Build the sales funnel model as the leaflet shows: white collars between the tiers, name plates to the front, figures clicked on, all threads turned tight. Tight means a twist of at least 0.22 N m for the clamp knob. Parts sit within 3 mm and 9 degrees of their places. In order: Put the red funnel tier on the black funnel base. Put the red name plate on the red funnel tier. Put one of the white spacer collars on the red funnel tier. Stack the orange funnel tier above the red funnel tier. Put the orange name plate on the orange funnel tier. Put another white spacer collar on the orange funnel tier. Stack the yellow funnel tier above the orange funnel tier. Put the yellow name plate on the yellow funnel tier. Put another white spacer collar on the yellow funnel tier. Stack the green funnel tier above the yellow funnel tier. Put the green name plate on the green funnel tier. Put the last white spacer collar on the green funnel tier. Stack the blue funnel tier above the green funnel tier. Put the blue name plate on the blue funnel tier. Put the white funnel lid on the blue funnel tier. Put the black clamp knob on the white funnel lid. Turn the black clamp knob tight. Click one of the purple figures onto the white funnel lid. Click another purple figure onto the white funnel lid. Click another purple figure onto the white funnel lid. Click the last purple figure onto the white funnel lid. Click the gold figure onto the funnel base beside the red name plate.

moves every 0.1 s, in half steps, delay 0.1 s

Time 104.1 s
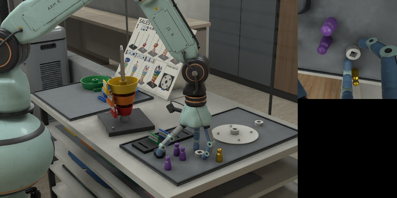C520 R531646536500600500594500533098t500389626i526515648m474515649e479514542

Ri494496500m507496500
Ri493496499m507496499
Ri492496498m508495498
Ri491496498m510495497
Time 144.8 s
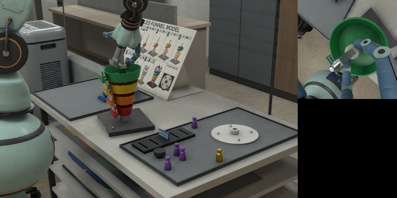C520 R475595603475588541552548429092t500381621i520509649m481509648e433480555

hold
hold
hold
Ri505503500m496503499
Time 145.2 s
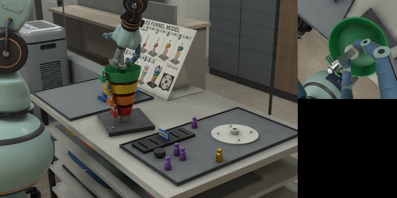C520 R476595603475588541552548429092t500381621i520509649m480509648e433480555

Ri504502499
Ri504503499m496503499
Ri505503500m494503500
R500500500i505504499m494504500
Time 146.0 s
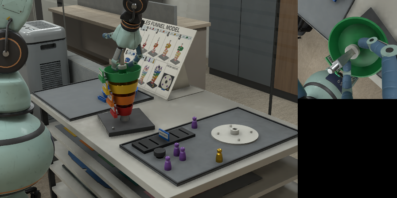C520 R475596603475588541552548429106t500381621i528516647m471516647e433480555

hold
hold
R500476500t500521518i497498500m504499500
R500450500t500549526
R499420501i497498500
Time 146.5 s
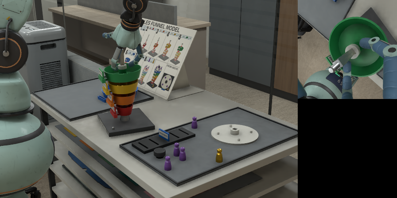C520 R475592603475588541552548429100t500391630i528516647m472516647e429478554

R493408507499498499500t500532510
R468432536493498496500t500521502
R440472570489498494500t500519500
R437510590486498492500t500518500
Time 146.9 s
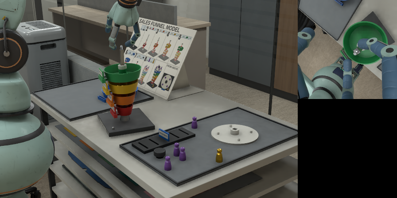C520 R471577608477590537554544428066t500436647i526515647m475515647e418475550

R450538597484498490500t500515500
R475562594484498490500t500512500
R496578592487498490500t500512500
R506588590487498490500t500512500
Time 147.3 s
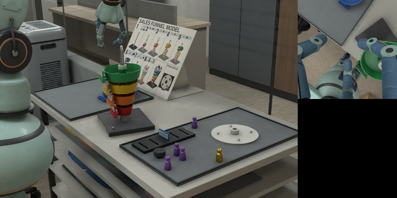C520 R462586627483595525558530424053t500455647i526515647m475515647e425479561

R509588588486498489500t500512500
R510588586486498489500t500503499i495497499m505497499
R510590586487498490500t500512495i482490492m517489492
R510590586487498490500t500505499i495498499m504497499
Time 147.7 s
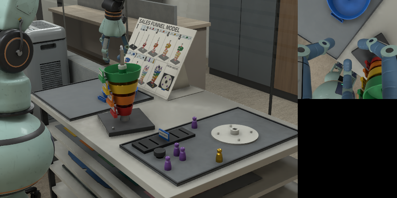C520 R464605646490598514561517423043t500466646i524514646m477514646e435491583

R510590586487498490500t500513497i489494495m511494495
R510586581489498489500t500497502i508504503m492505503
R509580573489498489500t500497502i510505503m491506503
R507562558491500492500m489506504
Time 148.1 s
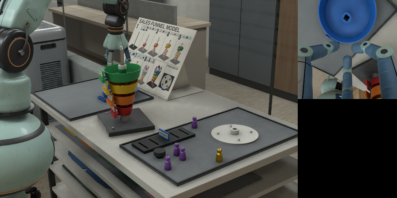C520 R466623664497600504563505423027t500474645i517509644m483510643e439508602

R506544540494500494500
R504524518
R501510504
hold
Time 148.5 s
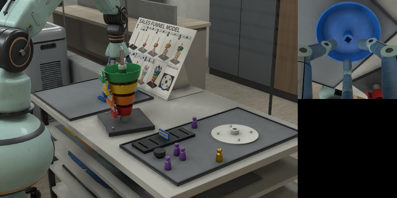C520 R467631671500600500563500423042t500470647i525514646m475515646e440515608

hold
R501526501
R503552503
R503560503
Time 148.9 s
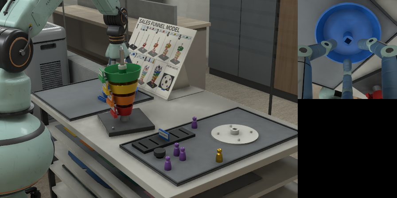C520 R467635671500600500563500423043t500470647i526514646m475515646e441518610

R501552501
R500532500
hold
hold
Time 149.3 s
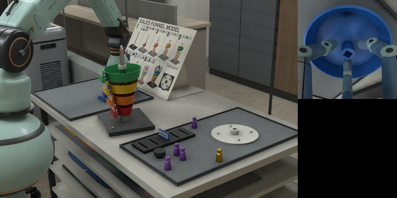C520 R467644671500600500563500423043t500470647i526514646m475515646e442523612

hold
Rt500505500i496498500m504498500
hold
Rt500505500i496498500m504498500
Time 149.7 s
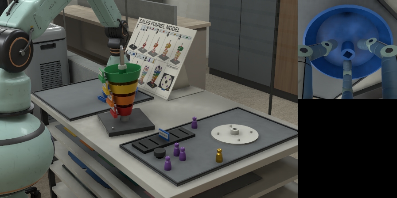C520 R467644671500600500563500423037t500474647i523513646m477513647e442523612

Rt500505500i496498500m504497500
Rt500505500i496498500m504497500
Rt500505500i496498500m504497500
Rt500505500i496498500m504498500
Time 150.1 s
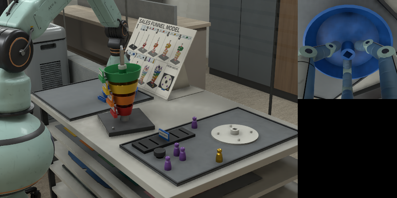C520 R467644671500600500563500423027t500480647i519511646m481510647e442523612

Rt500505500i496498500m504498500
Rt500501500i496498500m501500500
Rt500506497i493496496m508496496
Rt500517491i480488487m521488487
Rt500525485i470482477m531482477
Rt500520489i476486484m525485483
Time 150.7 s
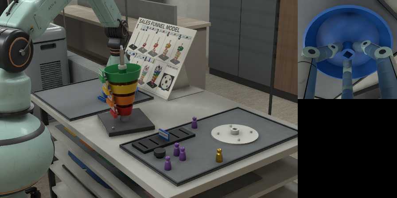C520 R467644671500600500563500423020t500483646i516509646m484509646e442523612

hold
Rm524486484
Ri476486484m525485483
hold
R501486499t500521488i474485482m527484481
R501464499t500522488
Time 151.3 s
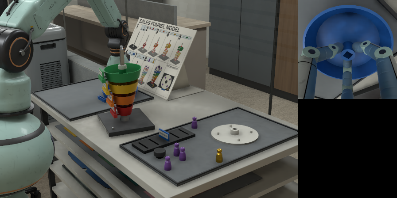C520 R467643671500600500563500423020t500483646i516509646m484509646e442522611

R500436492t500522487i473484481m528484480
R496412479500502500500
R495402459500504500500t500525485i470482477m531482476
R493402439497508500500t500527484i468481475m533481474
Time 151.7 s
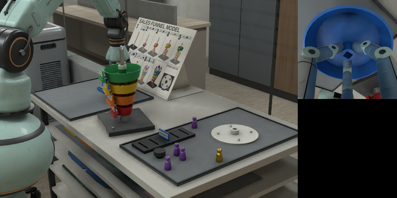C520 R467628668500600501563500422019t500484646i516509646m484509646e439509604

R492402428497508500500
R491402424499508501500
R490402422499508501500m533480474
R491402424499510501500
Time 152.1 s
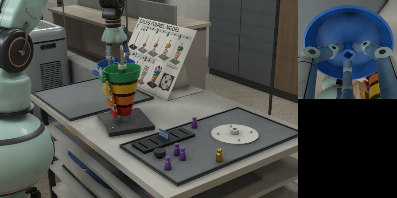C520 R465607653500600500558500419019t500484646i516509645m484509646e433492587

R492404422499510501500
R492404422499508501500
R492404422497508500500
R494404424497510500500
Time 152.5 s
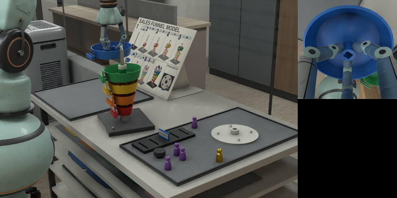C520 R464587636500600501553501415019t500484646i516509645m484509646e424480567

R502414418497510503500
R518428408497510503500
R535452405497510500500
R549482408497510500500
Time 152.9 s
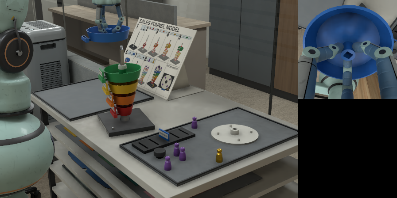C520 R466570618500600501546501411019t500484646i516509645m484509646e416475552

R552502422497508500500
R543512445497506500500
R529512467
R513506487
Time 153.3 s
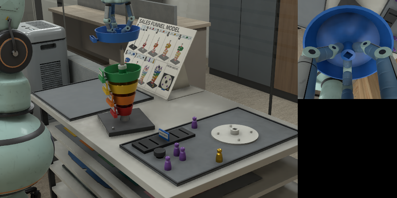C520 R475570603499600500541500409019t500484646i516509645m484509646e415474550

hold
hold
R500516500
R500530503
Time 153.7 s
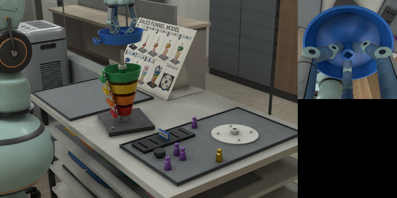C520 R476571602500600499541499409019t500484646i516509645m484509646e416475550

R499534501
R500526500
R500520500
R500514500
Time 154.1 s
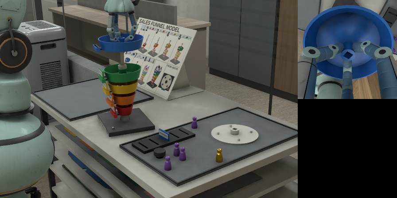C520 R476577602500600499541499409019t500484646i516509645m484509646e418475552

R500512500
R500510500
R500506500
hold
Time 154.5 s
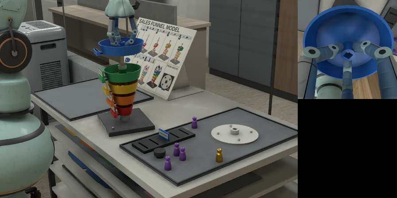C520 R476580603500600499541499409019t500484646i516509645m484509646e419475553

hold
R500520500501500501500
R500540500
R500544500
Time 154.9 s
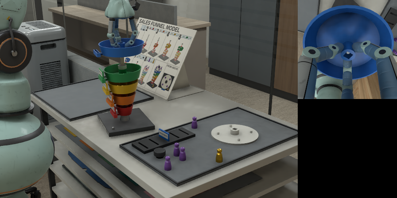C520 R476583602499600500541500409019t500484646i516509645m484509646e421476554

R500538500
R500528500
R500518500
R500508500
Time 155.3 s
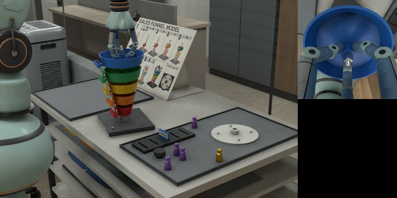C520 R476591603499600500541500409019t500484646i516509645m484509646e423477557

hold
hold
Rt500524486i470482478m530481477
Rt500511495i485491492m515491492
Rt500499500i500500501m500500501
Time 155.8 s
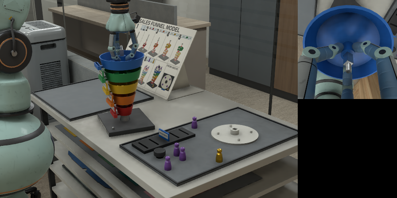C520 R476591603499600500541500409019t500484646i516509645m484509646e423477557

Rt500498500i502501500m498501500
R500502500t500496500i504502500m497502500
Rt500490499i509505499m492505499
Rt500488500i510506500m491506500
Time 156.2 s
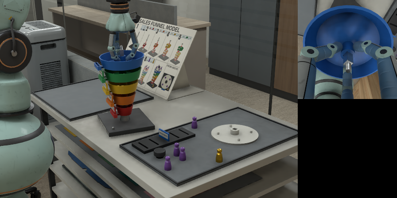C520 R476591603499600500541500409026t500480646i519511646m481511646e424477557

Rt500492500i506503500m493504500
Rt500497501i502501501m497501501
hold
hold
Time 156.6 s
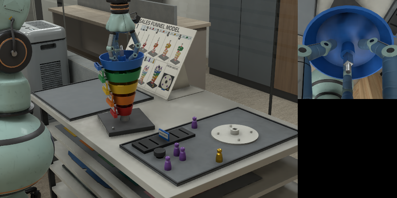C520 R476591603499600500541500409043t500470647i526515647m474515647e424477557

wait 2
R500474500t500492500i507504500m493504500
R501444499500498500500t500487500i512507500m489507500
R507416493500488500500t500488500i511506500
R515402484499474501500
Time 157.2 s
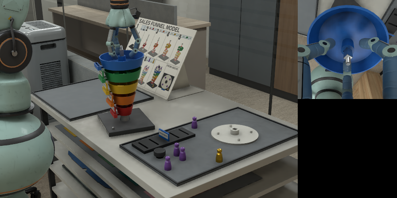C520 R476584602499600500543500410060t500462647i533519647m467519647e419476553

R531412469499450501500
R545434454500426500500
R552458444500416500500
R553482437500416500500
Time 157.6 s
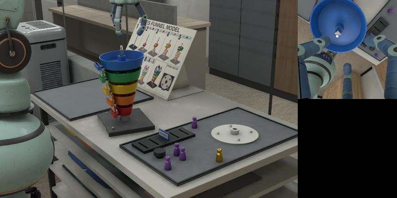C520 R484566595500600500576500435069t500457647i537521647m463521647e416474549

R553522432500414500500
R552560430499418499500
R543592436499428499500
R535608445499440499500
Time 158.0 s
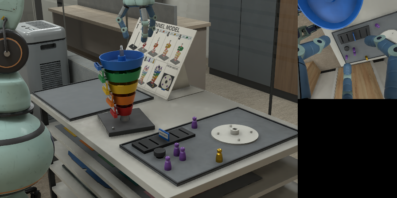C520 R495573580499600500600501491069t500457647i537521647m463521647e423476551

R528618449499448499500
R524620453499454499500
R521620456499458499500
R518622459500460497500
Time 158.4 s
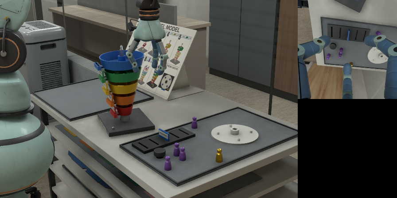C520 R501598569499600500596501528069t500457647i537521647m463521647e438482553

R515620462500462497500
R514610466499466499500
R511588474499474499500
R507562482500482497500
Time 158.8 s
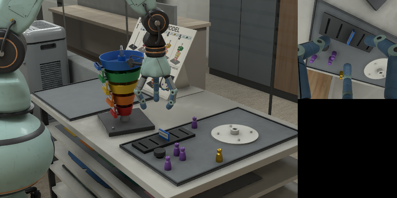C520 R505623561499600500585501553069t500457647i537521647m463521647e455491554

R501532490
R500512497500498500500
hold
R500500500
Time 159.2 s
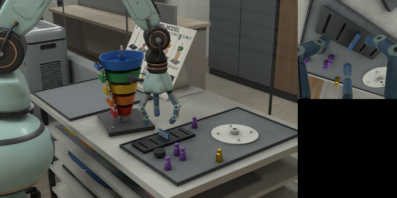C520 R505629560500600500582500557069t500457647i537521647m463521647e458493554

R500502500
R500514500
R499530501
R499546501
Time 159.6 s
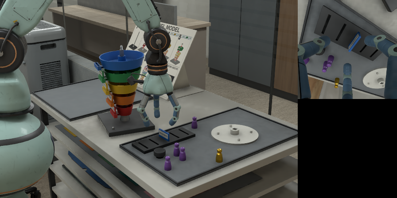C520 R505632560500600500582500557069t500457647i537521647m463521647e460495555

R500552500
R500546500501500499500
R500534500
R500518500
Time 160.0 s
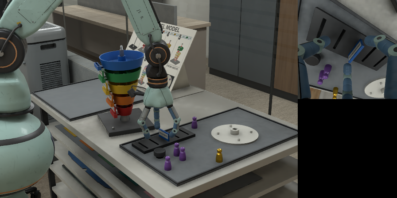C520 R505642560500600500582500557069t500457647i537521647m463521647e466501556

hold
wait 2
Ri491495500m510494500
hold
Ri491495500m509494500
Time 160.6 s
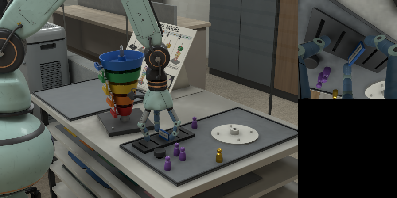C520 R505642560500600500582499557064t500457647i534519647m467519647e466501556

Ri492496500m507496499
Ri490496499m512495497
Ri488496498m514495496
Ri486497497m515496496
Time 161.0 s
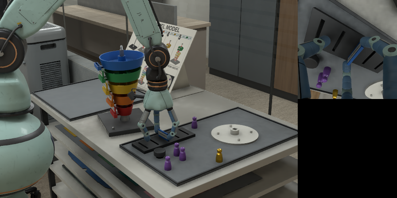C520 R505642560501600500582499557059t500457647i531516648m469516648e466501556

Ri484498496m516498496
Ri483500496m517499496
Ri482501496m517501496
hold
